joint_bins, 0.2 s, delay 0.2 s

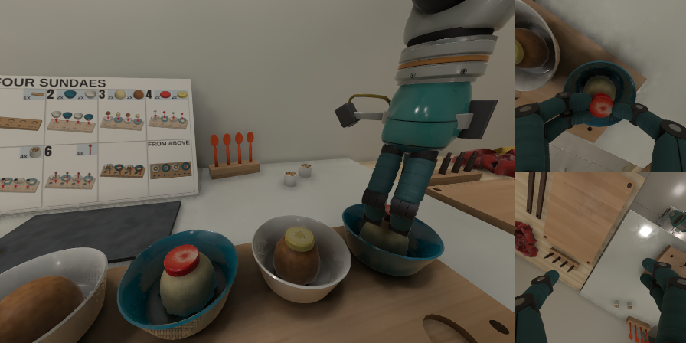R joints 62 135 -38 114 -62 89 70, 271 -503 346, 20 -17 -97, -47 85 -25, 112, tips 0 -65 145, 12 64 147, -12 63 147. L joints 109 -3 -83 65 -79 79 28, 342 -224 86, -1 -2 -100, 50 -87 2, 23, tips 0 22 130, 12 -18 131, -12 -17 131. Torso joints 487. Base. Head -13 22. Camera 198 -21 221, 90 -21 -37, -23 -97 0

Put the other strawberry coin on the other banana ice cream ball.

128 128 128 128 128 128 128 228 128 128 128 128 128 128 128 128 128 127 128 127 128 127 127 128 17 128 128 128 128 128 128 128 128 128 128 128 128 128 128 128
